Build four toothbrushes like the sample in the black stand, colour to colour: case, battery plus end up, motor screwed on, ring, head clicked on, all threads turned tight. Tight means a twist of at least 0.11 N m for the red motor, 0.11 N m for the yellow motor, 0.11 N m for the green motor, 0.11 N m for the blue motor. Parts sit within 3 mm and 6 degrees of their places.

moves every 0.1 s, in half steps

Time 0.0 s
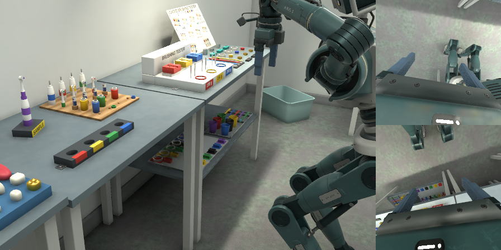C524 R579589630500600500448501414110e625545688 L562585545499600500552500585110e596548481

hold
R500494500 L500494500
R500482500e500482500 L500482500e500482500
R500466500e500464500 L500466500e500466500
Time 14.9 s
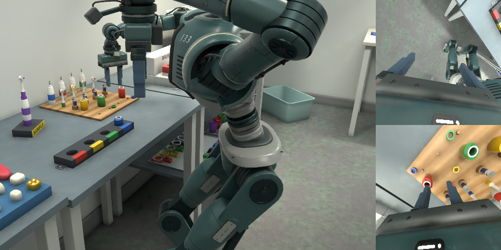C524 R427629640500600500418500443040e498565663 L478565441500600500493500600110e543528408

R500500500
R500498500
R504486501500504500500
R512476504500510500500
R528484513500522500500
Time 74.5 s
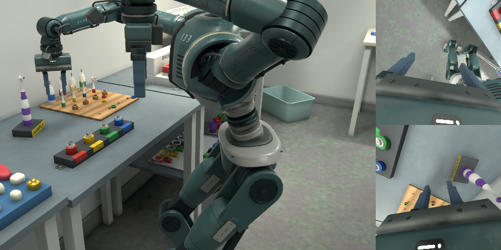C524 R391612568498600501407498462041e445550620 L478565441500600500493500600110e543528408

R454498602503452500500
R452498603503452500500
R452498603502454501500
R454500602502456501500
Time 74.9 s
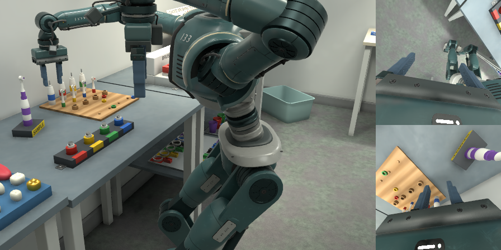C524 R382612588498600502423499436041e447553626 L478565441500600500493500600110e543528408

R455502603503458500500
R455502603503460500500
R456506598502466501500
R459508588503472503500
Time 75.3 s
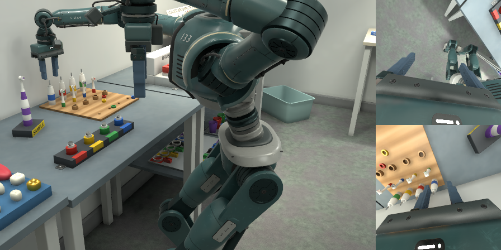C524 R371612612497600501448500415041e446556626 L478565441500600499493500600110e543528408

R472516560503480503500
R485522529502490501500
R494516511
hold
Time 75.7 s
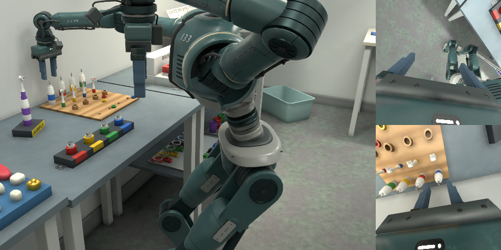C524 R367616621496600502456500410041e444559622 L478565441500600499493501600110e543528408

hold
hold
R498516499
R498534499
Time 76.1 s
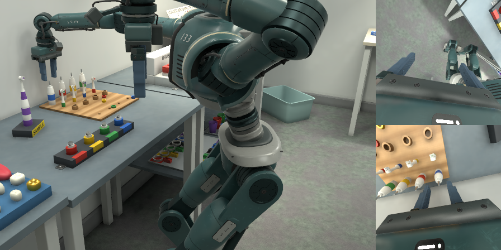C524 R367617621496600502456500410041e444560623 L478565441500600499493500600110e543528408

R500554500
R500562500
R500564500
R500558500
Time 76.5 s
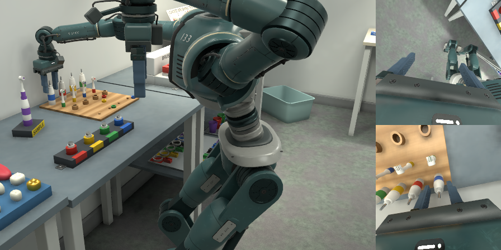C524 R367629621496600502456500410041e444566622 L478565441500600499493501600110e543528408

R500542500
R500526500
R500512500
hold
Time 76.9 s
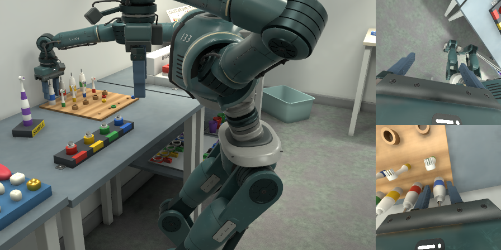C524 R367636621496600502456500410041e443569621 L478565441500600499493500600110e543528408

hold
R500500497500500500481
hold
R500500500
hold
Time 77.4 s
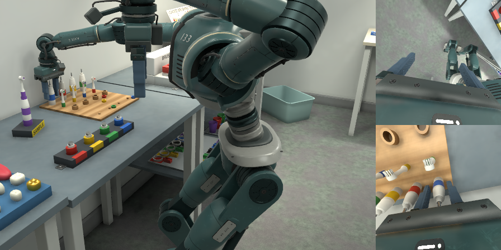C524 R367636621496600502456500410036e443569621 L478565441500600499493500600110e543528408

hold
hold
hold
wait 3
R500474500
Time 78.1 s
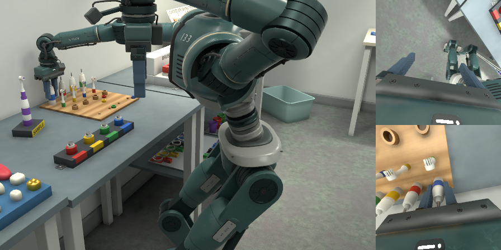C524 R367636621496600502456500410026e443569621 L478565441500600499493500600110e543528408

R501448498500496500500
R512420492500486500500e510450523
R524408483500472500500
R544414468500462500500
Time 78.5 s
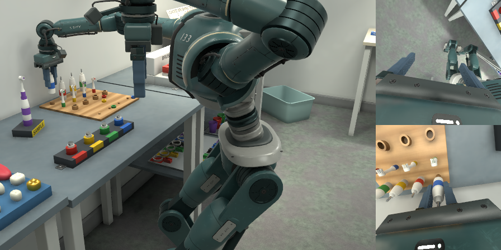C524 R370621619496600502465500406026e446560626 L478565441500600499493501600110e543528408

R565432452501456498500
R578458442501452498500
R586478436498448499500
R587492434498444499500
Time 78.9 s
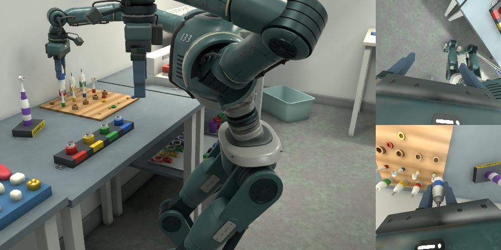C524 R383611609495600501495501400026e456554638 L478565441500600500493500600110e543528408

R590500434500442497500
R591502432500440497500
R589504431498440499500e520494516
R589504431498440499500
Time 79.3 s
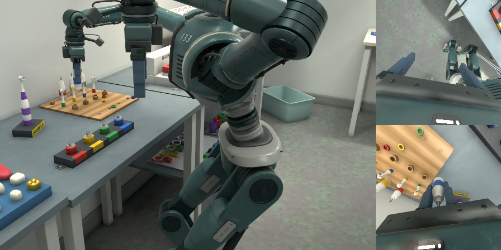C524 R405611593496600499543501410026e462553644 L478565441500600500493500600110e543528408

R591506432498442499500
R588506432498444499500
R588510432500444497500
R589512431500448497500
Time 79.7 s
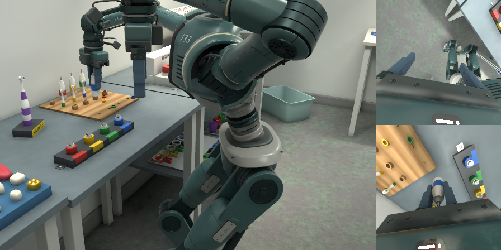C524 R424612579497600497576500435026e463553645 L478565441500600499493501600110e543528408

R588516432500454500500
R580522439500460500500e476496478
R568528447498468499500e475498477
R542534467498482499500
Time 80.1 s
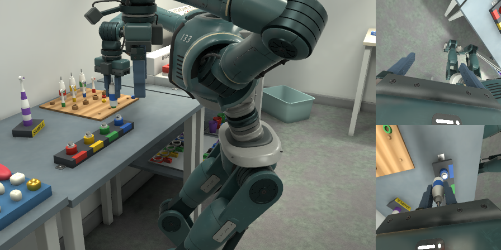C524 R441616566498600497592500461026e458553640 L478565441500600499493501600110e543528408

R517534485498492499500
R504522495
hold
hold
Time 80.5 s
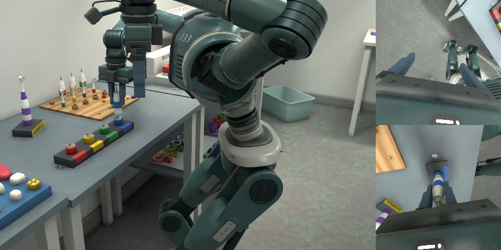C524 R443621564499600496593500464026e457555639 L478565441500600499493500600110e543528408

hold
R500506503
R500512503
R500514500
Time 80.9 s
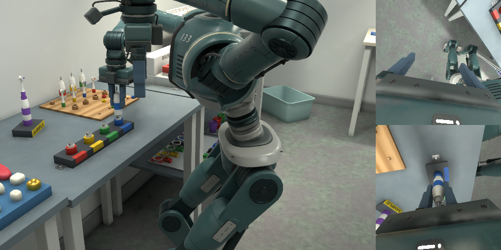C524 R444623564499600496593500464026e457556639 L478565441500600499493500600110e543528408

R500512500
R500510500
R500510500
R500510500
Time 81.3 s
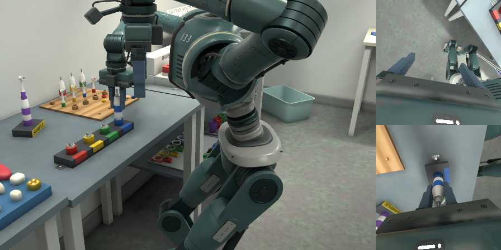C524 R444625564499600496593500464026e456557639 L478565441500600499493500600110e543528408

R500510500500506500500
R500506500500536500500
R500502500500568500500
R500504500501594498500e495496496
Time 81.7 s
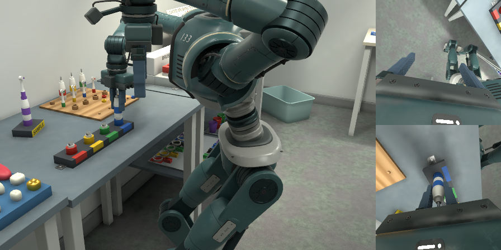C524 R444626564498600497581500442026e456558639 L478565441500600499493500600110e543528408

R500504500501608498500
R500504500500616500500
R500504500500616500500e492498488
R500504500500616500500
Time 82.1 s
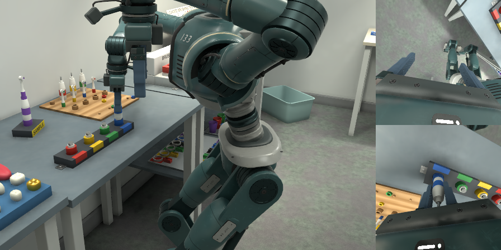C524 R444626564496600501503501400026e455557637 L478565441500600499493501600110e543528408

R500504500500616500500
R500504500500616500500
R500504500498616499500e495496491
R500504500498616499500
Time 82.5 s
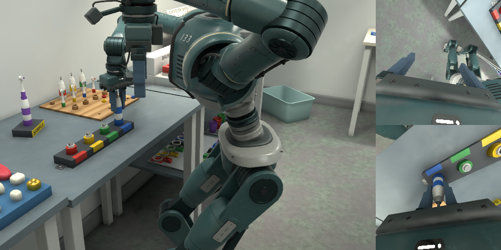C524 R444626564498600503434501425026e453557635 L478565441500600499493501600110e543528408

R500504500501616498500
R500504500501616498500
R500504500500616500500
R500504500500616500500e500502500
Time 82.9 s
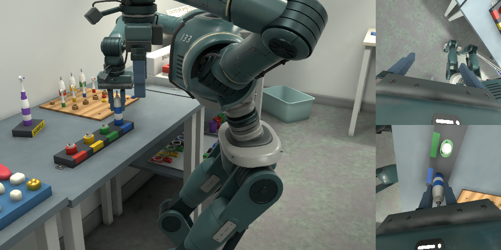C524 R443626564502600505401501510026e452557635 L478565441500600499493500600110e543528408

R500504500500616500500
R500504500500616500500
R500504500498616499500e507500508
R500504500498616499500
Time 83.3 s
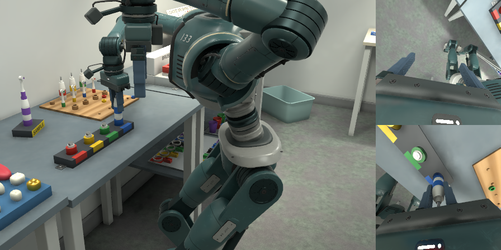C524 R443626564505600502442501581026e453557635 L478565441500600499493500600110e543528408

R500504500500616500500
R500504500500616500500
R500504500498616499500e508500509
R500504500498616499500
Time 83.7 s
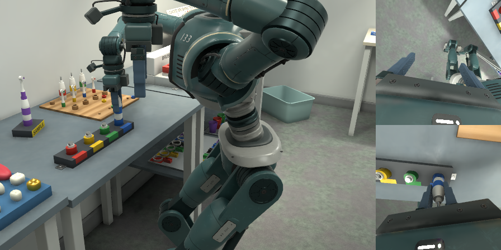C524 R443626564505600498522501597026e454558637 L478565441500600499493501600110e543528408

R500504500500616500500
R500504500500616500500e506498505
R500504500500614500500
R500504500498604499500
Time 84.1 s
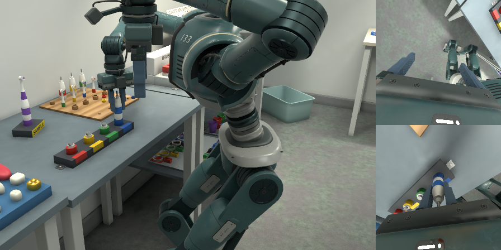C524 R444626564502600496587500549026e456557638 L478565441500600500493500600110e543528408

R500504500498586499500
R500504500500552500500
R500504500500520500500
hold
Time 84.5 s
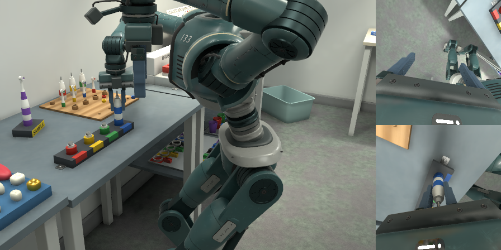C524 R444626564501600496598500519026e456558639 L478565441500600499493500600110e543528408

hold
R500504500500464500510
R500504500500426500500e499496502
R500502500500402500500
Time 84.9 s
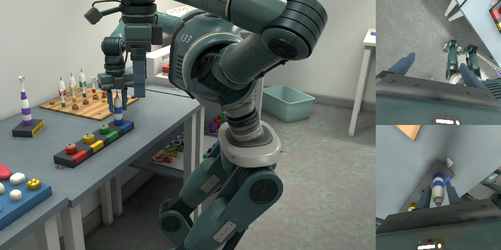C524 R444627564503600496585500552036e456558639 L478565441500600499493501600110e543528408

R500498500500390500500
R500500500500384500500
R498500499499384502500e493496489
R500500500500384503500
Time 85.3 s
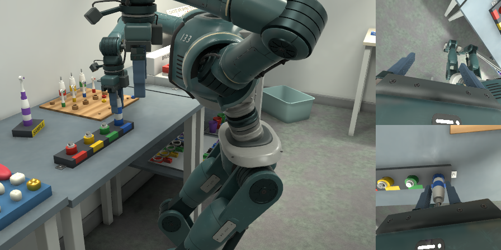C524 R443627564504600499518500598036e455558637 L478565441500600499493501600110e543528408

R500498500500382503500
R500500500499382502500
R500500500499384502500e498496499
R502500501499384502500
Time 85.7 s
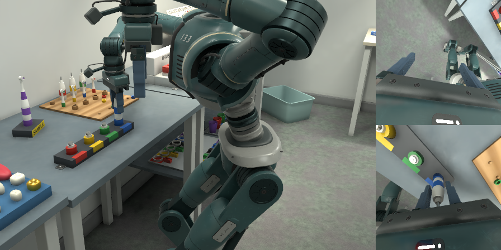C524 R443627564503600501436501577036e454557636 L478565441500600499493500600110e543528408

R500498500499384502500
R500500500499384502500e500500500
R500500500497384500500
R500500500497382500500
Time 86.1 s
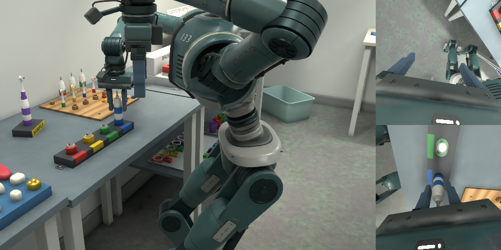C524 R444626564501600501400501501036e454557636 L478565441500600499493501600110e543528408

R500500500497382500500e503498503
R500500500497384500500
R500500500498384499500
R500500500500384500500
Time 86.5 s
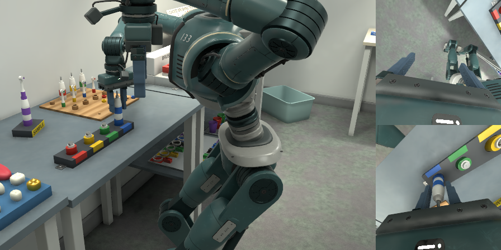C524 R443626564501600500434501425036e454558637 L478565441500600499493500600110e543528408

R500500500500384500500e500494500
R500500500500384500500
R500500500500384500500
R500500500500394500500
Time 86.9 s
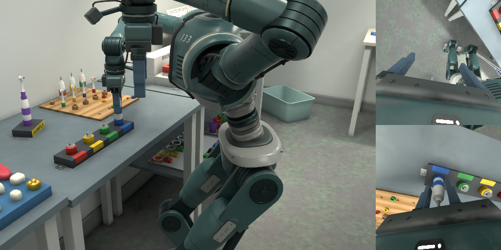C524 R444626564501600500513500401036e454558637 L478565441500600499493500600110e543528408

R500500500499418502486
R500500500500484500500e500496500
R500500500500552500500
R500500500500596500500
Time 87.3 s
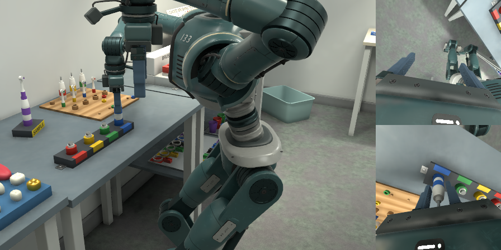C524 R443626564501600500509500400032e454557637 L478565441500600499493500600110e543528408

R500500500500612500500e500498500
R500502500500616500500
R500502500500618500500
R500502500500620500500e500500500
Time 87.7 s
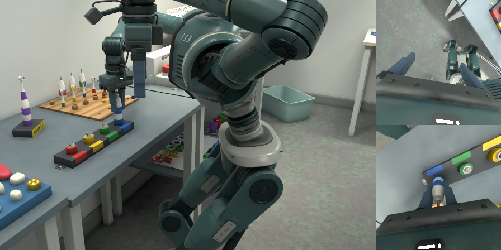C524 R444626564500600500430500428026e454558637 L478565441500600499493500600110e543528408

R500502500498620499500
R500502500498620499500
R500502500500618500500e500498503
R500502500500618500500
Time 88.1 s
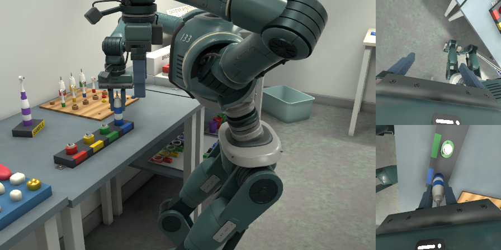C524 R444626564501600500400501497026e454558637 L478565441500600499493501600110e543528408

R500502500500620500500
R500502500500620500500e500500500
R500502500500618500500
R500502500500618500500
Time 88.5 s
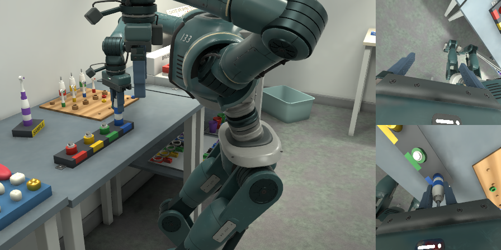C524 R444626564500600500443500582025e454558637 L478565441500600500493500600110e543528408

R500502500500620500500e500496500
R500502500500620500500
R500502500500618500500
R500502500500618500500
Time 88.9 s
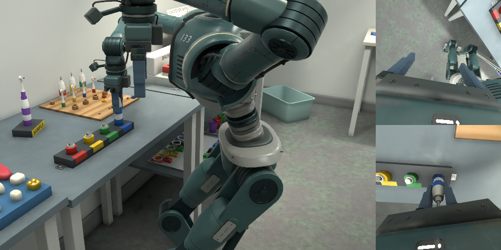C524 R444627564500600500526500596025e454558637 L478565441500600499493500600110e543528408

R500502500500620500500e500500503
R500502500500620500500
R500502500500618500500
R500502500500606500500e500498503
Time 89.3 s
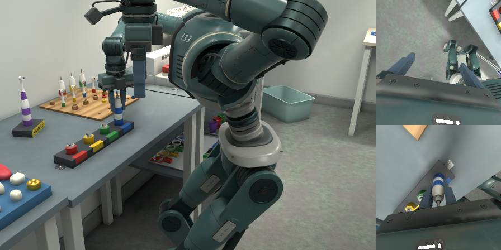C524 R444627564500600500591500542025e454558637 L478565441500600499493501600110e543528408

R500502500498590499500
R500502500500554500500
hold
hold
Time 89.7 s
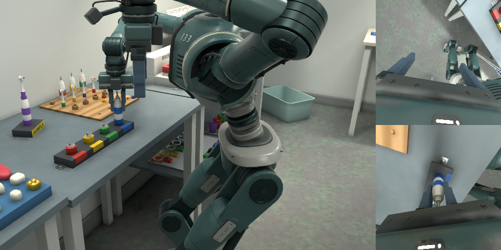C524 R444627564500600500599500510025e454558637 L478565441500600499493500600110e543528408

hold
R500502500500466500510
R500502500500430500500
R500502500500406500500e500496500
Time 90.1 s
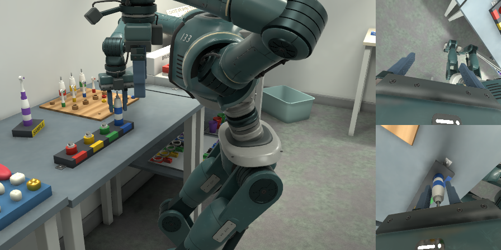C524 R444627564501600500594499534036e454558637 L478565441500600499493500600110e543528408

R500500500500394500500
R500498500500390500500
R500498500500388500500
R500500500500388500500e500496500
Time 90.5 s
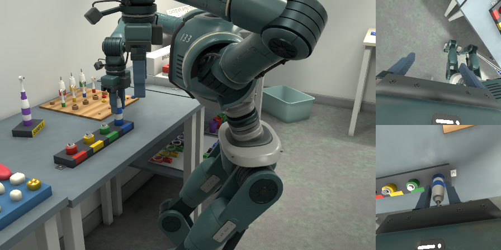C524 R444627564501600500531500595035e454558637 L478565441500600499493501600110e543528408

R500500500500390500500
R500500500500390500500
R500500500500388500500
R500500500497388500500e503494503
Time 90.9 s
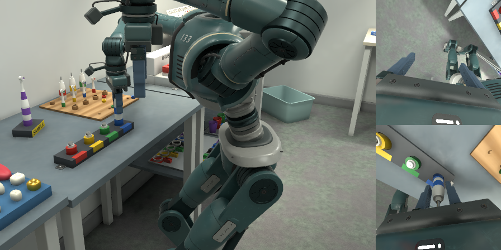C524 R444627564501600500452500587035e454558637 L478565441500600499493501600110e543528408

R500500500497390500500
R500500500500390500500
R500500500502388501500
R498500499500388500500
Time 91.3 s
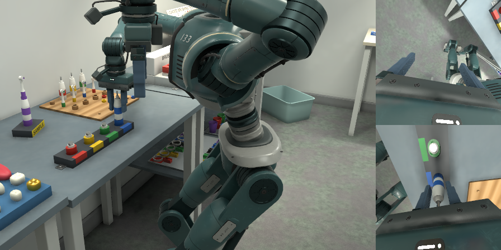C524 R444627564501600500403501524035e454558637 L478565441500600499493501600110e543528408

R500500500500390500500e500496500
R500500500500390500500
R500498500500388500500
R500500500500390500500
